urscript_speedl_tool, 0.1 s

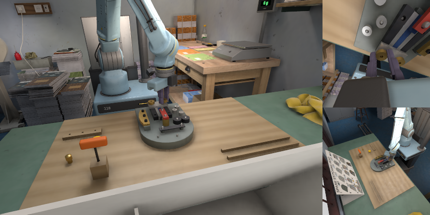R 6 273 636, 0 100 0, -61 0 -79, 22. Camera 349, -2 44 90, 100 4 0

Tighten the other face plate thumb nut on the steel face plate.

speedl(in_tool([0.021, 0.003, 0.000, 0.00, -0.01, 2.08]), a=5)
rq_move(255)
